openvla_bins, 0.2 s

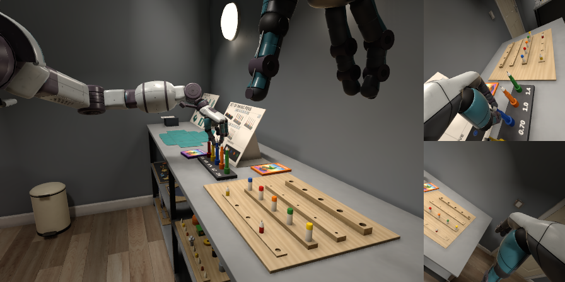R 115 -66 307, 2 97 23, 93 -10 35, 119, tips 21 -14 152, 30 130 154, 6 130 155. L 27 4 1222, 10 97 22, -88 -2 47, 2, tips 22 -41 152, 24 -71 155, 9 -56 87. Base. Camera 415, -2 -97 -23

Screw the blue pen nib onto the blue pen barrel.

128 128 128 128 128 128 255 128 128 128 128 128 128 128 128 128 128 128 128 128 128 128 0 128 123 127 130 133 127 128 128 128 128 128 128
